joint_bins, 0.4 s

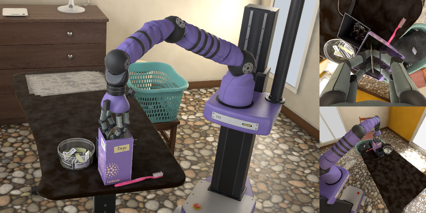R joints 45 62 54 58 -46 79 -82, 646 -253 166, 0 0 -100, 16 99 0, 0, tips 19 -10 146, 18 6 146, -18 8 146, -18 -7 147. Torso joints 500. Camera 1627 326 824, -83 -36 -43, -43 90 8

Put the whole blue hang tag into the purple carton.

128 128 128 128 128 128 128 16 128 125 128 128 133 128 128 132 128 128 124 128 128
